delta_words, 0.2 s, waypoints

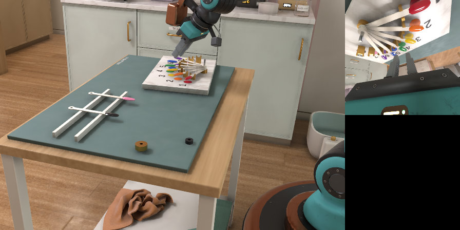R 31 320 1167, -47 82 33, -57 0 -82, 19. Camera 1138, 2 42 91, 100 -4 0

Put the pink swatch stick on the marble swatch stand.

R left 63 down 4 near 97 tipnear 1 ccw 8 tipright 1
